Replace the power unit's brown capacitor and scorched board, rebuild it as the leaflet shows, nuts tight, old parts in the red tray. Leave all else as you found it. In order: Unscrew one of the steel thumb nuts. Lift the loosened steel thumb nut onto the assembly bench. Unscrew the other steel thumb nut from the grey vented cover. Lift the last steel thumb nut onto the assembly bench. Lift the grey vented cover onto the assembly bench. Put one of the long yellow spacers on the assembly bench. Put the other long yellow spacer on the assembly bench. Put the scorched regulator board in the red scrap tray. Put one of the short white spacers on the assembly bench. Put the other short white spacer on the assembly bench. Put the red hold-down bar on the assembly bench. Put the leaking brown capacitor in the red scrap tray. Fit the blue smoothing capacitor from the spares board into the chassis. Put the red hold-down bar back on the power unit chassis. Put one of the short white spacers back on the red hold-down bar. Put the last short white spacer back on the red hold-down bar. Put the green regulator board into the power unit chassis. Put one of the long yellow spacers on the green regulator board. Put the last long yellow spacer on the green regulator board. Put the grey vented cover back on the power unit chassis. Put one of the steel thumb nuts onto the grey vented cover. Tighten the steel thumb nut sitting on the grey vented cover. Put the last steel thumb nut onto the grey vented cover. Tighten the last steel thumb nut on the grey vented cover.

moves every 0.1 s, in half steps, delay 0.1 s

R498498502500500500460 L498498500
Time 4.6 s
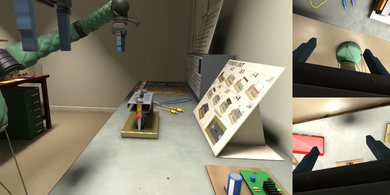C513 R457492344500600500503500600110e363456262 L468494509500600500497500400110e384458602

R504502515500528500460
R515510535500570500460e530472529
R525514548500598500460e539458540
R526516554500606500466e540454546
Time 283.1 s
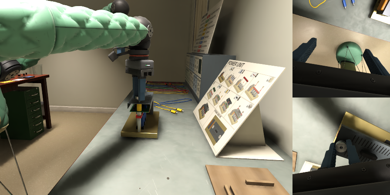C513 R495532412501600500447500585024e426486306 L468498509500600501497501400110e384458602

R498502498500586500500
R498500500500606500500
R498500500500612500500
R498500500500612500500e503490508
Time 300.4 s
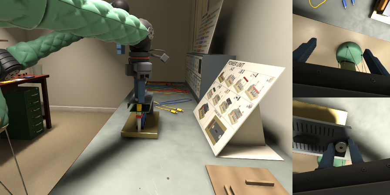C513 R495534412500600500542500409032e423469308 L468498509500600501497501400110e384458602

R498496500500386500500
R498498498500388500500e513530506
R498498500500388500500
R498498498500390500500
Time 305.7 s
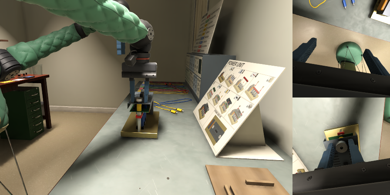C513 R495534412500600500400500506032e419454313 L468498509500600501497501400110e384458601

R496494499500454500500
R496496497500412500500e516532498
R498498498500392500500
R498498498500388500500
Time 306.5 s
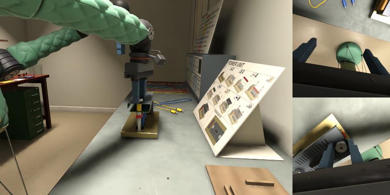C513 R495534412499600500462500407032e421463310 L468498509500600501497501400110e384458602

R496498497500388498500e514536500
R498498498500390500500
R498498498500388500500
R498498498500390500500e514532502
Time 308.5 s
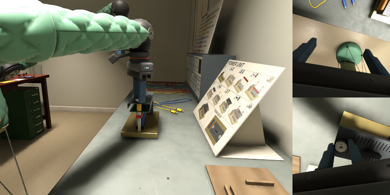C513 R495534412500600500451500587032e426487306 L468498509500600501497501400110e384458602

hold
hold
hold
R498496498500500500468
hold
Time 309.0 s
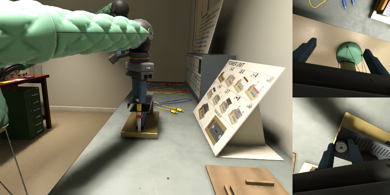C513 R495534412500600500447500585026e427488306 L468498509500600501497501400110e384458602

hold
hold
R498496500500508500500
R498496500500546500500e505496509
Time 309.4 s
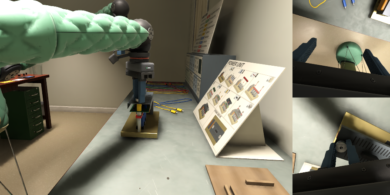C513 R495534412500600500448500585024e427488306 L468498509500600501497501400110e384458602

R498496500500586500500
R498496498500608500500
R498496498500612500500e502486510
R498496498500612500500
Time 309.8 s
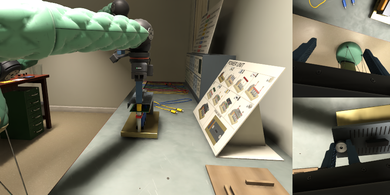C513 R495534412500600500507500600024e426485306 L468498509500600501497501400110e384458602

R498496498500612500500
R498496498500612500500e504490511
R498496498500612500500
R498496498500614500500e502480512
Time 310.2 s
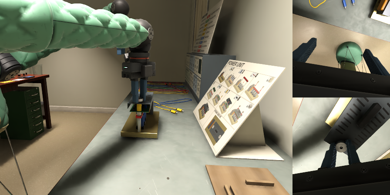C513 R495534412500600500583500556024e425480306 L468498509500600501497501400110e384458602

R498496498500614500500
R498496498498612500500
R498496498498612500500
R498496498500612500500e502482512
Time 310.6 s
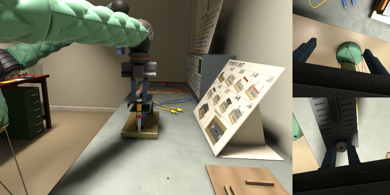C513 R495534412500600500597500477024e424476307 L468498509500600501497501400110e384458602

R498496498500614500500
R498496498500610500500
R498496498500612500500e502482514
R496496497500614500500
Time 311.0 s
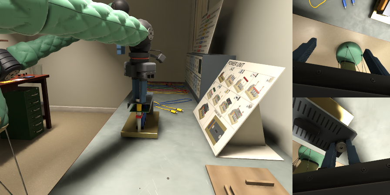C513 R495534412500600500558500418024e423472307 L468498509500600501497501400110e384458602

R496496497500610500500
R496496497500610500500e502480516
R496496497500614500500
R496496497500610500500
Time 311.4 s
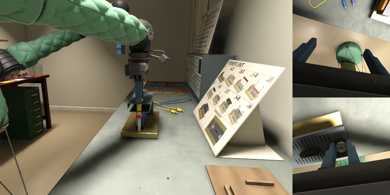C513 R495534412500600500480500402024e422466309 L468498509500600501497501400110e384458602

R496496497500612500500e503476521
R496496499500612500500
R498498500500612500500
R498498498500612500500e500474524
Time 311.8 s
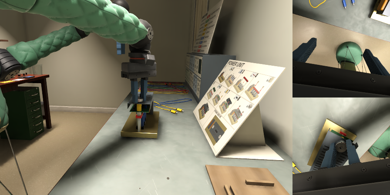C513 R495534412500600500415500447024e420460311 L468498509500600501497501400110e384458602

R498498498500464500500
R498498498500420500500
hold
hold
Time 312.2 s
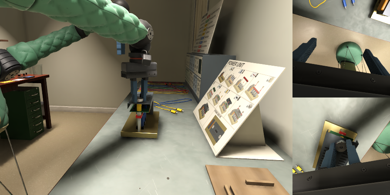C513 R495534412500600500417500444024e420459311 L468498509500600501497501400110e384458601

hold
R496496497500500500500
hold
hold
hold
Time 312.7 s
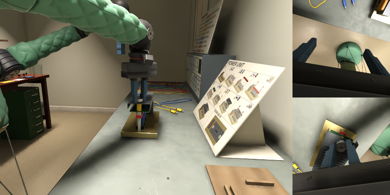C513 R495534412500600500418500443024e420460311 L468498509500600501497501400110e384458602

hold
hold
hold
hold
R496496497500500500512
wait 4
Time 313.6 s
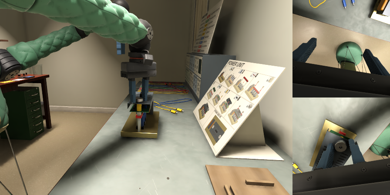C513 R495534412500600500418500443036e420460311 L468498508500600501497501400110e384458602

hold
hold
R498466498500492498500
R500434500500486498540
R494414515500476500540
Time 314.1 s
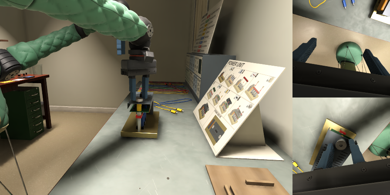C513 R495528412500600500420500439036e419458311 L468498509500600501497501400110e384458602

R489410535500466500540
R481422558500460500523
R477436571500460500500e522482558
R477450571500466500500
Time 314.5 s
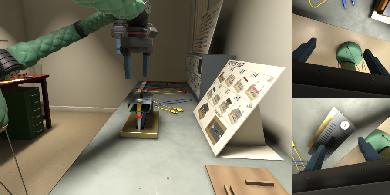C513 R492513421500600500437500422079e420454315 L468498509500600501497501400110e384458602

R479458560500472500500
R487476532502484500500
hold
hold
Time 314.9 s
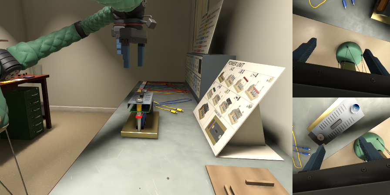C513 R489507432500600500451500413080e422450324 L468498509500600501497501400110e384458601

R497496495500500498500
R496496499
hold
hold
